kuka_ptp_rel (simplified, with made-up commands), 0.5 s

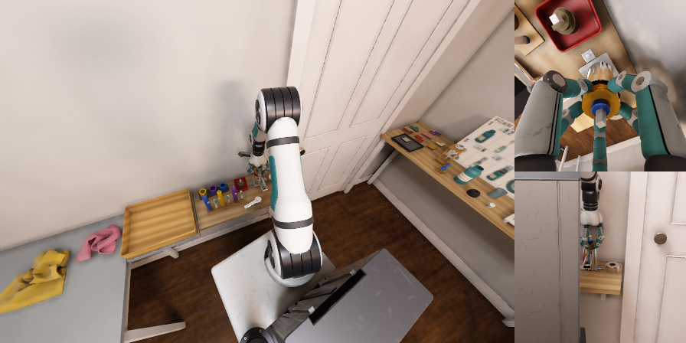R joints 22 40 104 0 36 74, 551 -198 114, 0 0 -100, -10 -99 0, 45, tips 0 -30 145, 29 -10 145, 18 26 145, -19 25 145, -28 -9 146. Torso joints 759. Camera 8 146 900, 53 -33 -78, -53 -85 0

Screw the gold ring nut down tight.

PTP_REL {A1 0.05, A2 -0.01, A3 0.00, A4 0.06, A5 0.05, A6 -20.96}
GRIP(50.7)
SET_thumb({thumb_x 0.0, thumb_y -4.6, thumb_z 0.2})
SET_index({index_x 5.0, index_y -2.1, index_z 0.0})
SET_middle({middle_x 3.2, middle_y 3.7, middle_z 0.0})
SET_ring({ring_x -2.8, ring_y 4.4, ring_z 0.2})
SET_little({little_x -4.7, little_y -1.3, little_z 0.1})
